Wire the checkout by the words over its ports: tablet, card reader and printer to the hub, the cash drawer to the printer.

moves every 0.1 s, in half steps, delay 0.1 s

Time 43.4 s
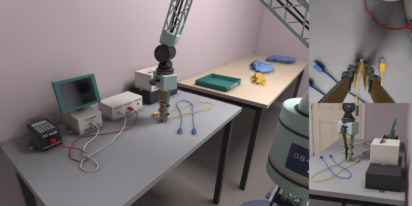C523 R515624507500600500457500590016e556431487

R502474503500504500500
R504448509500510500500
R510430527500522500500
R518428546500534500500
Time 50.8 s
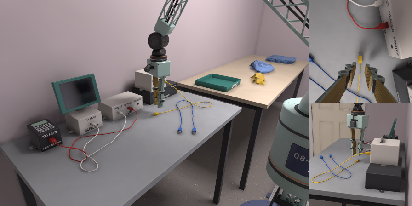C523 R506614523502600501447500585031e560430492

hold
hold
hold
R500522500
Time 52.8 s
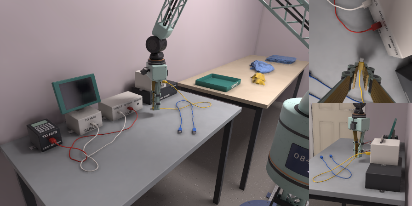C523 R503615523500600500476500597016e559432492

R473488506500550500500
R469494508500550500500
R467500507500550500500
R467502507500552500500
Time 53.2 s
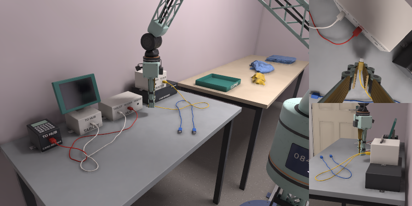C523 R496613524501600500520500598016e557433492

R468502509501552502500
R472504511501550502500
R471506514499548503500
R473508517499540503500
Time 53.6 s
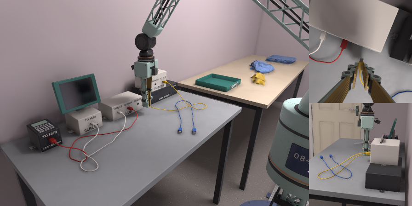C523 R490614526501600500551500586016e555436492

R476506518501528502500
R486504511501516502500
R495502503
R500500500
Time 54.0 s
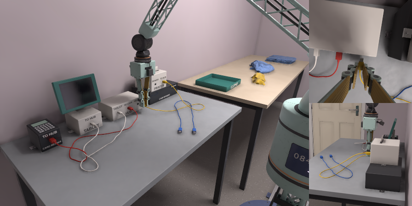C523 R486615529501600499566500575016e552440494

hold
hold
R497500502
R491500504
R489500505
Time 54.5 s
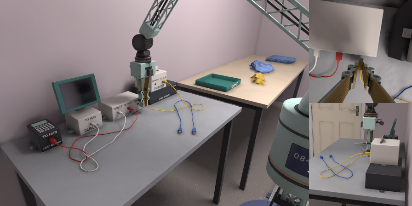C523 R486615530500600500566500575016e552439494

R490500507
R491500508
R491500508
R493500507
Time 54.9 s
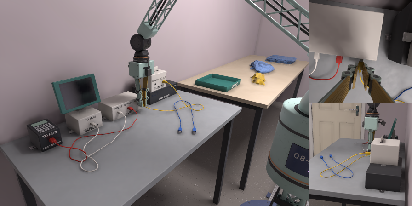C523 R484615531500600500566500575016e552441495

R493500507
R489500509
R488500510
R488500510
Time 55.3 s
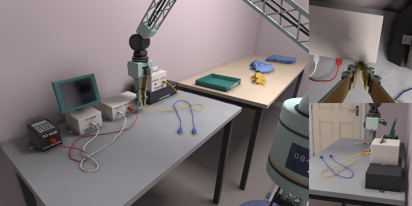C523 R482615532501600499566500575016e551443496

R486500511
R483500514
R481500515
R488500510
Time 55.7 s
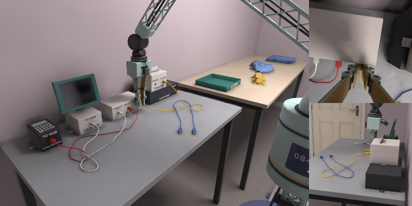C523 R481615533502600499566500575016e550444496

R491500508
R495500503
R498500501
R502500499
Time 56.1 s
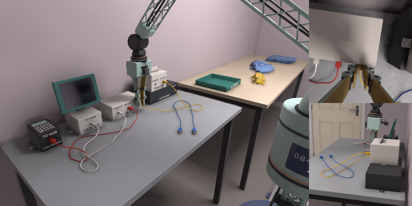C523 R481615533501600499566500575016e550443496

hold
hold
R502498499502500499515
hold
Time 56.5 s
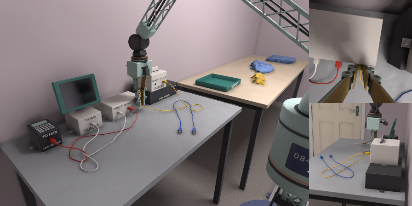C523 R481615533500600500566500575016e551443496

R502498499500500500500
hold
R500502500
hold
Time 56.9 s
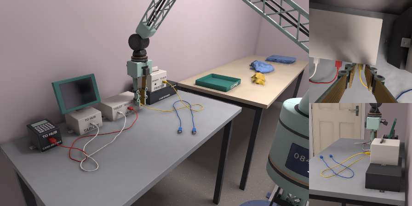C523 R481615533500600500566500575031e551442496

R503496498
R517482486
R534470471500498500500
R548470460500486500500
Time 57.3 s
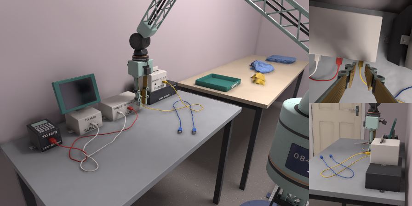C523 R484612531500600500566500575031e552441495

R558480453500472500500
R561488451499456498500
R561492451499444498500
R561498451498440497500
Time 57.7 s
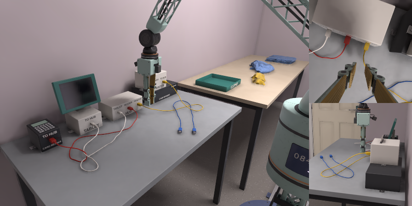C523 R496608521499600501545500589031e559430489

R564500451498440497500
R562502453498440497500
R562502453498440497500
R563502450500440496500
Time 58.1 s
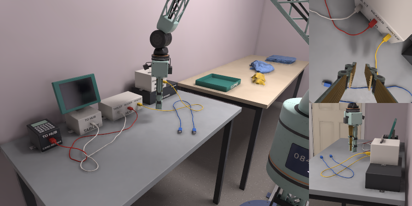C523 R509608511499600501501499600031e564423484

R561502451501440497500
R561502451499440498500
R562502453498440497500
R562502453498440497500
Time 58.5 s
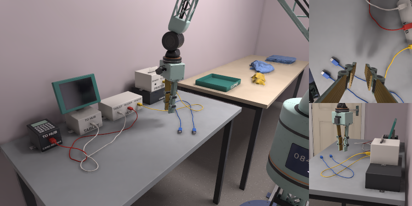C523 R525609499498600501451498587031e569416478

R563504450498440497500
R564506451498442497500
R562508453498442497500
R561512454498440497500
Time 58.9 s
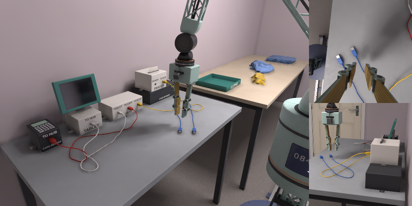C523 R537610489499600501421498562031e571413475

R559516452498440497500
R554518455499440498500
R545520463499446498500
R527514480498468497500
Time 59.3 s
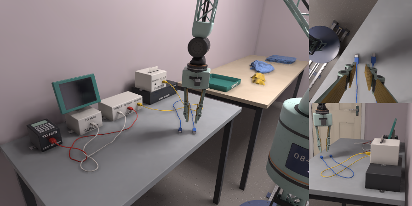C523 R549613479499600501402498520031e571413471

hold
hold
hold
R501522502
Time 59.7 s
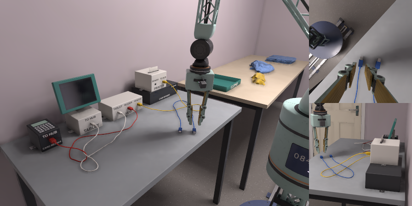C523 R551615478500600500401500511031e570414471

R501542502
R498548501
R500536500501500502469
R500520500501500502500
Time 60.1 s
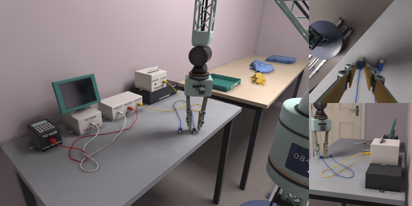C523 R551622478501600500401501512031e563420474

hold
hold
hold
hold
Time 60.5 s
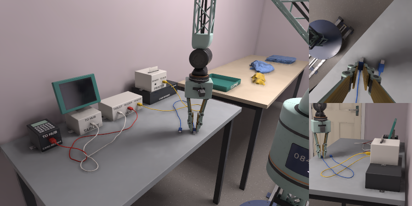C523 R551624478500600500401500512016e561422474

R500496500500502500500
R501474502500506500500
R501446509500512500500
R502428529500526500500
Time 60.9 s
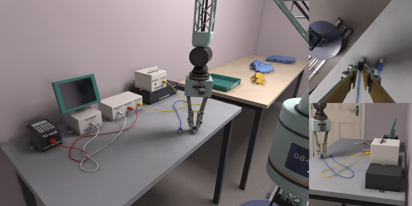C523 R551620478500600500401500515016e563420474

R502430554499542498500
R503448579499548498500
R502466594502548499500
R504486602502550499500
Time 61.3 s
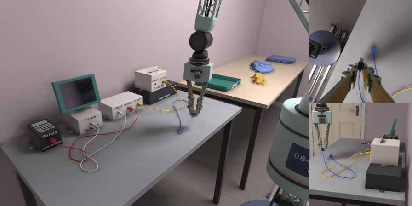C523 R552607491499600499410500544016e578409476

R505494604503550498500
R505500607504550500500
R504502605503550498500
R506502605503548498500
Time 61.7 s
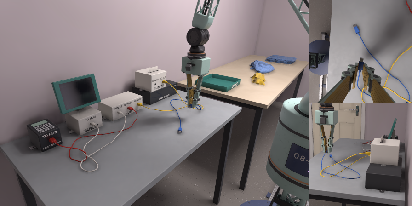C523 R553606516500600498436501577016e586410493

R505502607504548500500
R505502607504550500500
R504502605504550500500
R504502605504548500500
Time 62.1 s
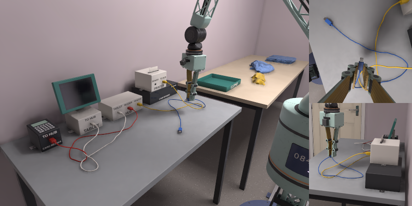C523 R554606535500600498463502593016e590413502

R504502605504548500500
R505502607504550500500
R504504605504550500500
R501504604504550500500
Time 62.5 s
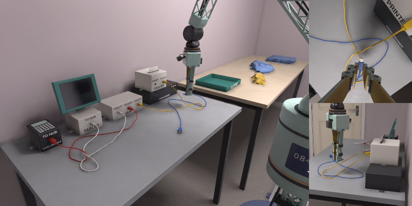C523 R555606558500600498499502600016e593418514

R498506604504548500500
R491514604503548498500
R481518600504550500500
R471528591504550500500
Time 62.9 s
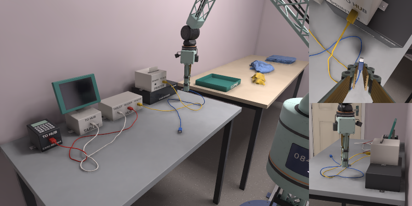C523 R554607579500600498535502594016e595425525

R463532579506546501500
R460534559506538501500
R466528539506528501500
R480516520504516502500
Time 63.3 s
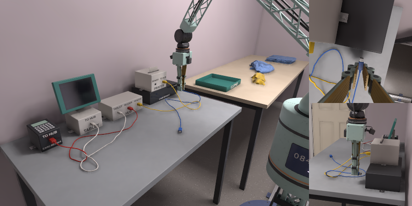C523 R546613594501600498563501578016e591437535

hold
hold
R499502498
hold
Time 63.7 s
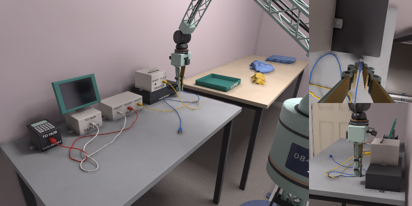C523 R545614596500600500566500575016e589439536

hold
R498500501
R495500503502500499500
R492500505501500497500
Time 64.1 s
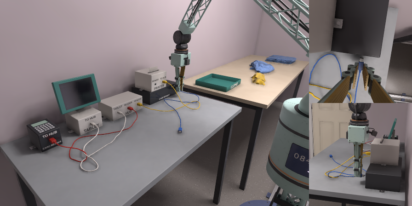C523 R544615596500600500566500575016e589439536

R490500507
R490502507
R490500507
R491500508
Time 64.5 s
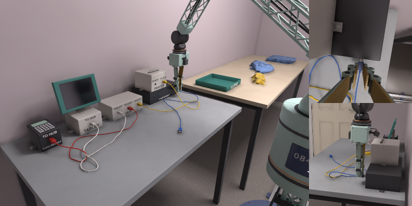C523 R542615598501600500566499575016e587441537

R491500508
R491500508
R489500509
R488500510
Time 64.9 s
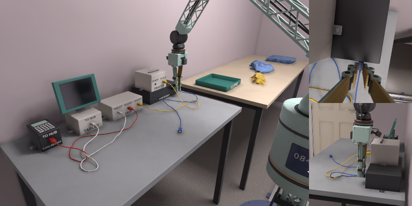C523 R541615599502600499566499575016e587442537

R488500510
R485500514
R484500515
R484500515
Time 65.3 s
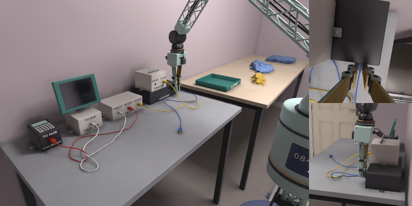C523 R539615600502600499566499575016e586443538

R491500508
R494500506
R498500501
R502500499
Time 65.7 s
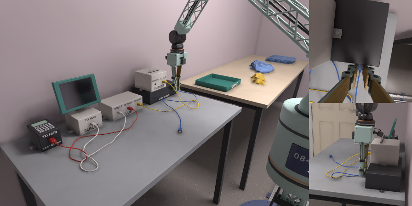C523 R539615600502600499566499575016e586443538

hold
hold
R502500499499500498515
hold
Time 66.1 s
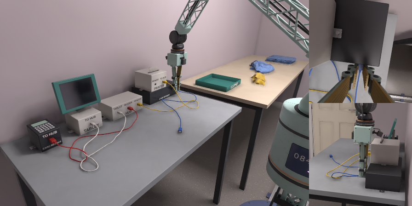C523 R539615600501600500566499575016e586442537

hold
hold
hold
hold
R502492496
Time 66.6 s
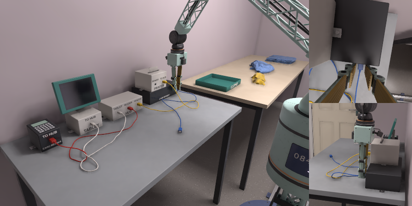C523 R540615600502600500566499575031e586443537

R507470488
R514448474501498502500
R521436451501488502500
R523444425500474500500
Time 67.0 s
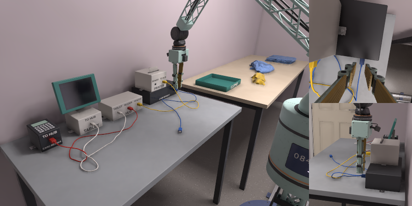C523 R542607596501600500565499576031e589437534

R519464404499460498500
R514484393498450497500
R509496389496446498500
R504500388496446498500
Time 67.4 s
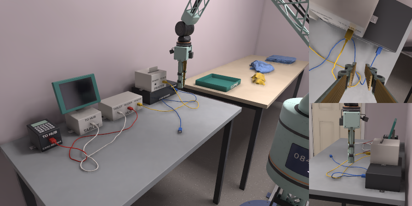C523 R546601575500600502538498592031e592423521

R501502387496446498500
R496504388496446498500
R495502389496446498500
R493502390494446499500
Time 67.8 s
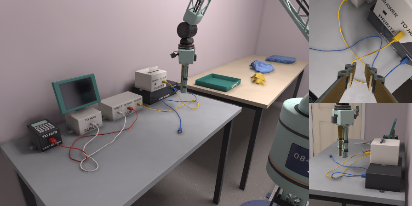C523 R546601548501600503493497600031e589415505

R492502388494446499500
R490502389496446500500
R488504389496446500500
R486502390494448499500
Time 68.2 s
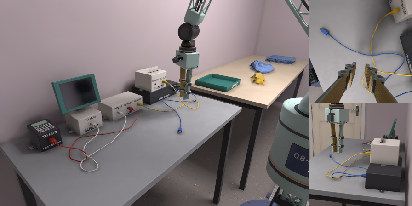C523 R544601524500600502454498589031e585410492

R481502390494448499500
R477504391496446500500
R471508393496446500500
R469516396496446500500
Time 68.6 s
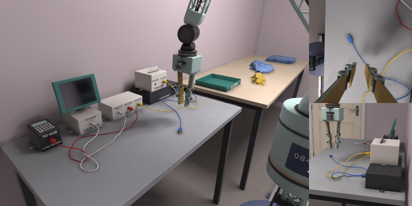C523 R540602503500600502426498568031e581409481

R473536403494446499500
R480550413494446499500
R484556432496446500500
R493546452496454500500
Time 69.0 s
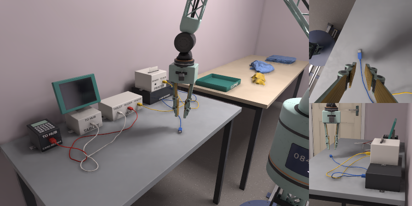C523 R534610484501600502406500533031e571412470

R498526478497474502500
R498508494497492502500
hold
hold
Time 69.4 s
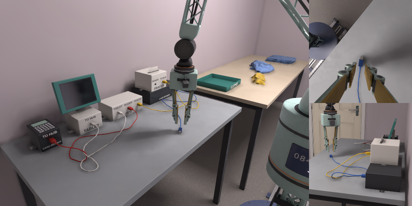C523 R534614479500600501401500516031e565416468

hold
R500522500
R500544500
R498550501
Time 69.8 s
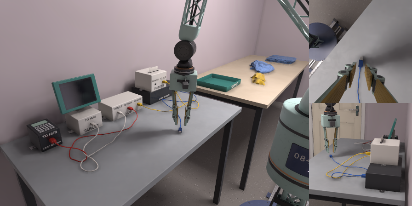C523 R534618479500600500401500517031e564418469

R500536500500502500469
R500520500
hold
hold
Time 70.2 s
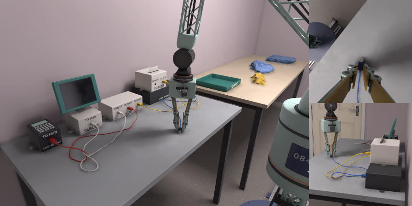C523 R534624479500600500402500517016e557424471

R500496500
R499474503500504500500
R499448510500512500500
R496436524500530500500
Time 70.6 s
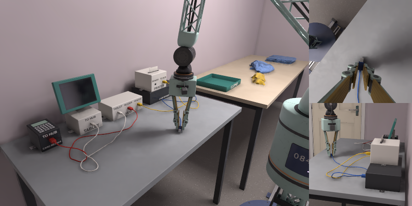C523 R534621479500600500402500520016e559422471

R493440540500544500500
R492448553499552498500
R491456563499552498500
R488464570502552499500
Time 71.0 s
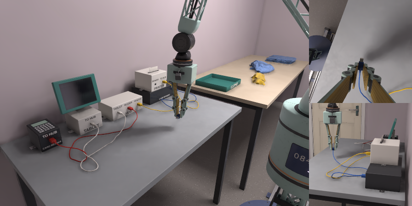C523 R533608489500600499414500551016e570414473

R489472571502552499500
R490476573502552499500
R490478576503552501500
R487478575504550500500
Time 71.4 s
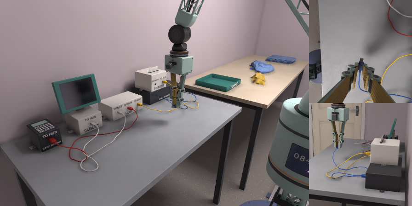C523 R530602504500600498440501580016e576412480

R488478574504550500500
R488478574502552499500
R488478574503552501500
R487480575503552501500
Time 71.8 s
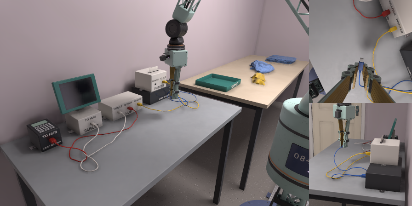C523 R528597521500600499475501597016e580412487

R487480575503552501500
R484484575502550499500
R480486572502550499500
R476490573504552500500
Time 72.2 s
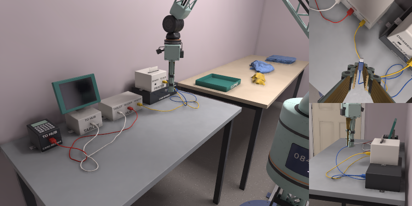C523 R524593537500600498514502599016e582414495

R473492572504552500500
R466500569503550501500
R460508564503548501500
R459512550504540502500
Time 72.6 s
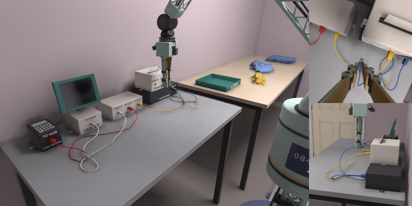C523 R517592554501600498555501584016e579421504

R465512537504530502500
R479508519504516502500
hold
hold
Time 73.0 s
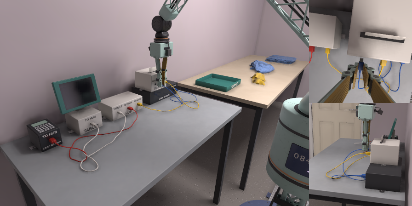C523 R512594559501600500566500575016e576425507

hold
R500500500
R495500503
R492500505
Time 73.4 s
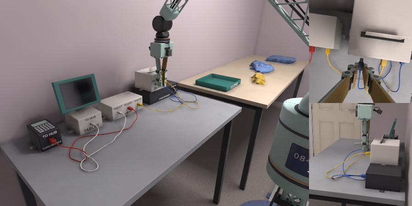C523 R512593559500600500566500575016e576425506

R492502505
R492500505
R490500507
R491500508
